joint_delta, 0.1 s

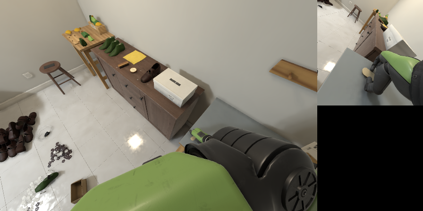R joints -51 41 110 -20 27, 210 -339 -1, 5 -14 -99, 98 19 2, 10, tips 17 28 107, 18 64 108, 6 44 68, -10 40 60. Torso joints 817. Base. Head -22 58. Camera 114 -26 757, 49 -20 -85, -38 -93 0

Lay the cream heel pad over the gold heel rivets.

R474575560435571490t501504498i501494498m500500497r500501497
